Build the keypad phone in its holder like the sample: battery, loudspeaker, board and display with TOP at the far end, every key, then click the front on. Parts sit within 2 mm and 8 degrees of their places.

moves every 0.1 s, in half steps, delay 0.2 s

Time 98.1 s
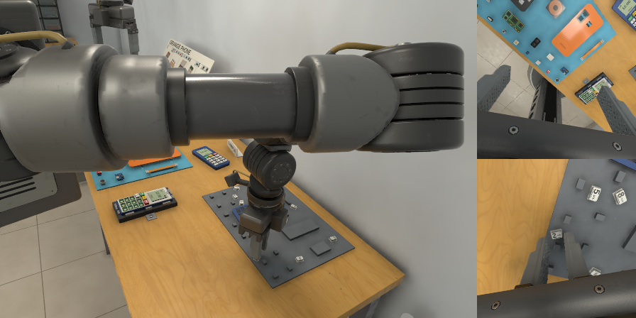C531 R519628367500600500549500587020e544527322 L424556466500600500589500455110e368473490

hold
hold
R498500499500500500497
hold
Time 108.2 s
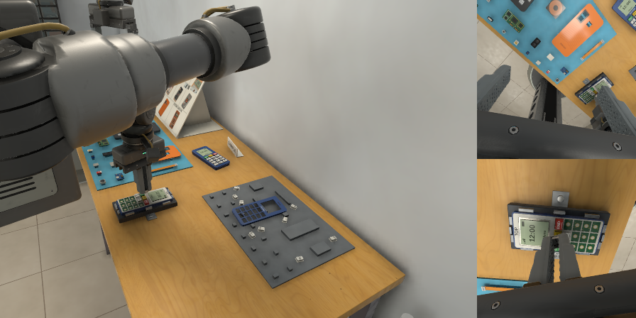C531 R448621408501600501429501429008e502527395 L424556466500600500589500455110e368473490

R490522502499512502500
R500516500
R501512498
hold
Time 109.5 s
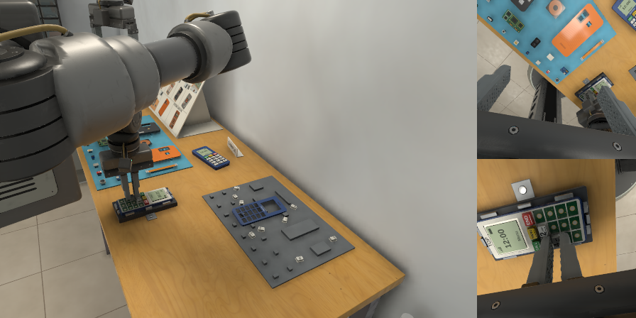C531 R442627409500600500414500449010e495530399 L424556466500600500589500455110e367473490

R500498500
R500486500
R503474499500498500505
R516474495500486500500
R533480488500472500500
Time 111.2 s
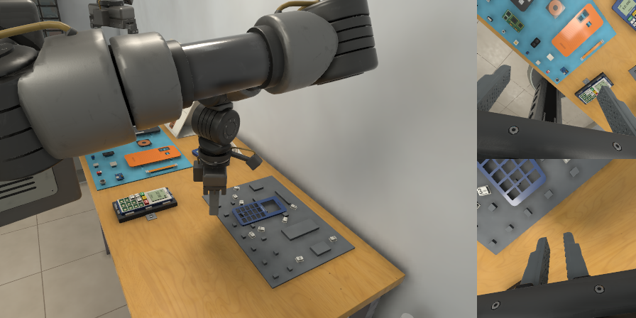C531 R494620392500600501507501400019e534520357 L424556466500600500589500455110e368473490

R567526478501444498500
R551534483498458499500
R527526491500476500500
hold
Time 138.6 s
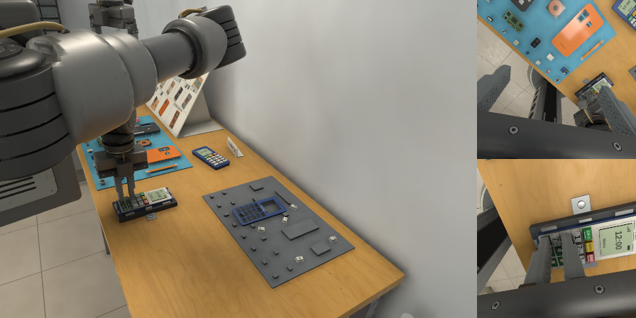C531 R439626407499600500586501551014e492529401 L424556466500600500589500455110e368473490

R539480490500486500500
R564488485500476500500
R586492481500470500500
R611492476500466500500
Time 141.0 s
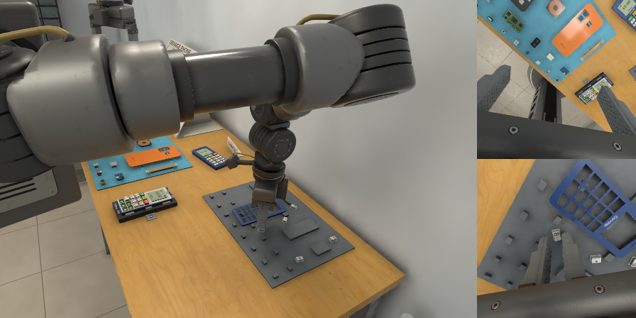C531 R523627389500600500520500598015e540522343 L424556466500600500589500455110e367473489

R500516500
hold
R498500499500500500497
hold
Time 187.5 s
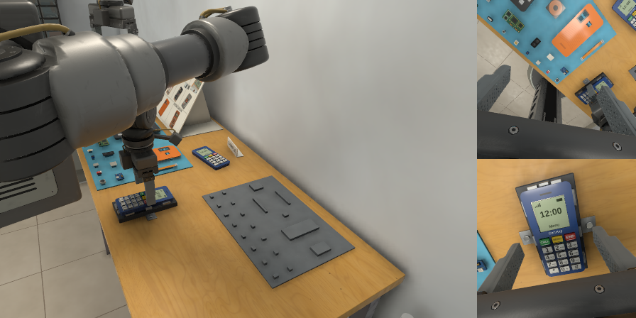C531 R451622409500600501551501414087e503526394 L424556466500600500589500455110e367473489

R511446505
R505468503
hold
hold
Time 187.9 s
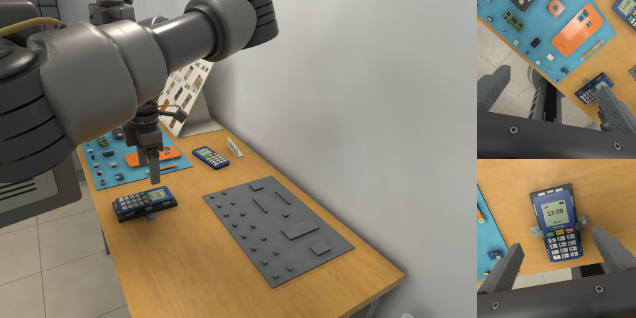C531 R454608411500600501551501414087e506515391 L424556466500600500589500455110e367473489

hold
hold
hold
hold
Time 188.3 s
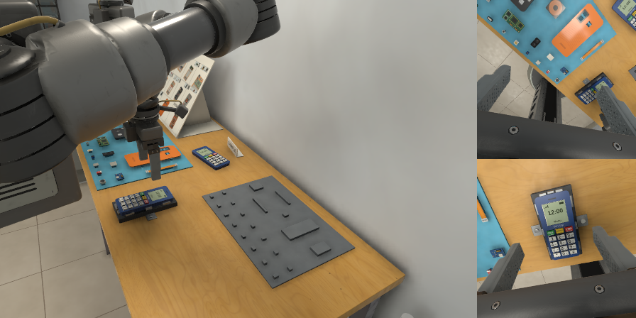C531 R454607411500600501551501414087e506514391 L424556466500600500589500455110e367473489

hold
hold
hold
hold
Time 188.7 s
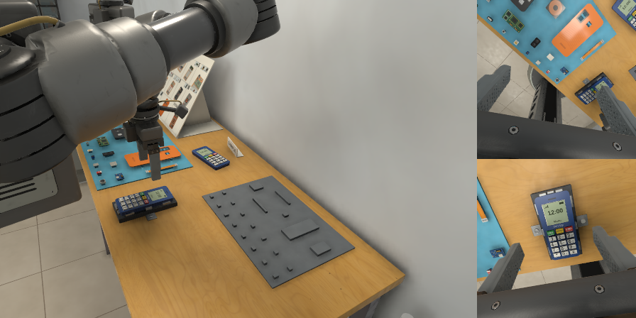C531 R454607411500600501551501414087e506514391 L424556466500600500589500455110e367473489

hold
hold
hold
hold
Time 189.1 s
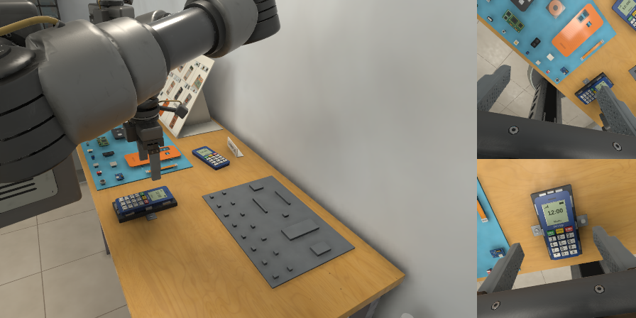C531 R454607411500600501551501414087e506514391 L424556466500600500589500455110e367473489

done
